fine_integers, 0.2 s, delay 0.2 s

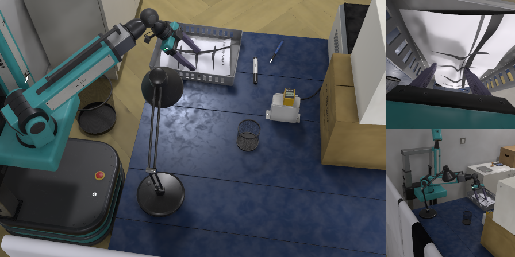R 616 396 24, 64 -3 -77, 4 100 0, 90. Camera 848 -904 1580, -10 52 -85, 99 15 -2
61614,39637,2408,543,24467,-157,8971

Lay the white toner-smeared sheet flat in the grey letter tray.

61671,39606,6423,559,24477,-151,8970
